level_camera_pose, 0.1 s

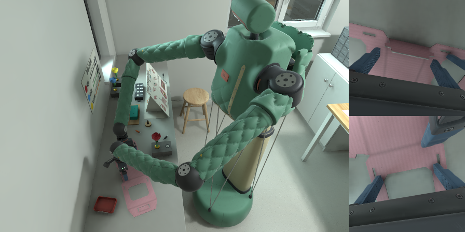R -316 1228 901, 13 94 -32, -93 0 -38, 110. L -317 1201 782, 0 100 0, -37 0 93, 110. Base. Camera 1244, -1 69 72, 100 1 0
R421807475513594468407500462110 L421800445500600500463500593110 B500500500

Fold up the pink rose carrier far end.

R421808475513594468407499462110 L432801450500600500463500593110
